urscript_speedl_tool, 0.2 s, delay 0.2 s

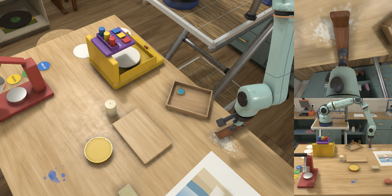R 363 774 445, 0 100 0, -63 0 78, 0. Camera 797, 4 80 60, 100 -5 0

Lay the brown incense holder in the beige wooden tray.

speedl(in_tool([0.005, 0.060, -0.055, 0.00, 0.00, 0.00]), a=5)
rq_move(255)
